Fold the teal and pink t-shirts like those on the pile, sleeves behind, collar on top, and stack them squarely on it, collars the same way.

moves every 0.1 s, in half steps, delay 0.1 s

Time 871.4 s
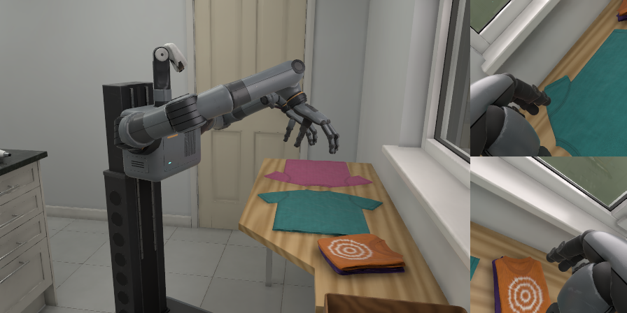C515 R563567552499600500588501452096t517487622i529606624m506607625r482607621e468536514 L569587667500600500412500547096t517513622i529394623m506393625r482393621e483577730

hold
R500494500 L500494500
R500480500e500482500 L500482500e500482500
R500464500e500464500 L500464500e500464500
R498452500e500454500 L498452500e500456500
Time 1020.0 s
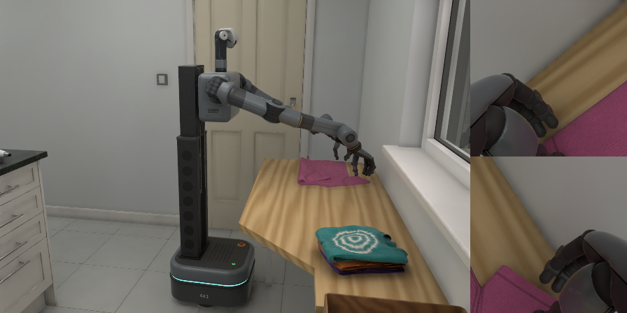C515 R653638711500600501595500532032t516523623i526571625m506571624r485571621e545564707 L651638787499600501402499518028t517475623i526431625m506431625r485431621e562580855

Re508496523 L502502502500500498500
hold
hold
R500500498
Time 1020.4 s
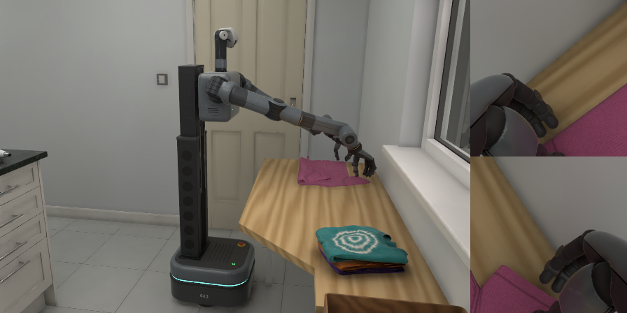C515 R653639711500600501595500532032t516523623i526571625m506571624r485571621e548563716 L651638787500600500402500518028t517475623i526431625m506431625r485431621e562580854

hold
hold
R500498500 L500498500
Re495508481 Le502504502
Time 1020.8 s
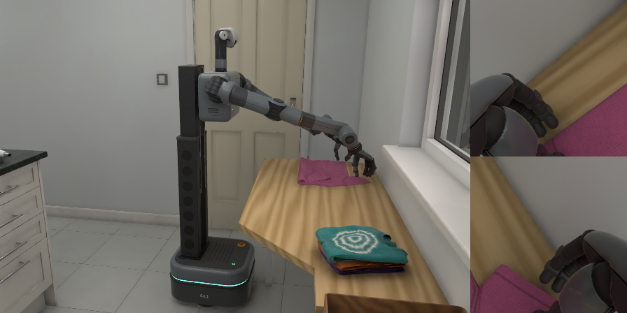C515 R653639711500600500595500532032t516523623i526571625m506571624r485571621e548563716 L651639787500600500402500518028t517475623i526431625m506431625r485431621e562580854

Re490512465
Re490512467
Re494510475 Le503508504
Re494510477 Le503510504
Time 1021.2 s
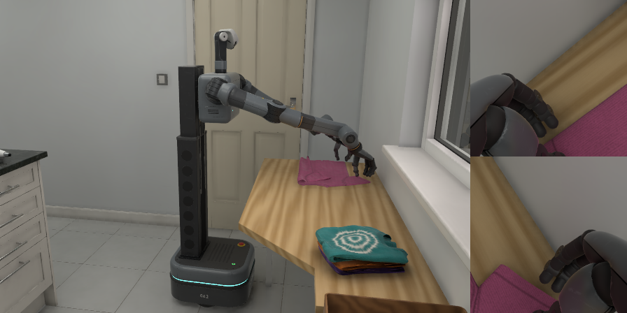C515 R653639711500600500595500532032t516523623i526571625m506571624r485571621e546564711 L651638787500600500402500518028t517475623i526431625m506431625r485431621e562581855

Re494510479 Le503510504
Re495512481 Le503512504
Re495512481 L500498500e503512504
Re495512481 Le503512506
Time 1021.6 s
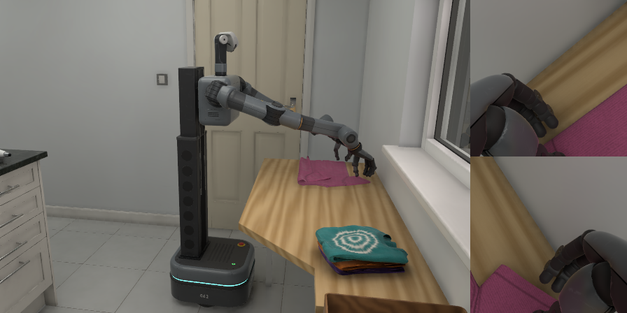C515 R653639711500600500595500532032t516523623i526571625m506571624r485571621e545567706 L651638787500600500402500518028t517475623i526431625m506431625r485431621e562583855

Re495512483 Le503514506
Re495512485 Le503514504
Re496512487 Le505514503
Re496512487 Le505514503
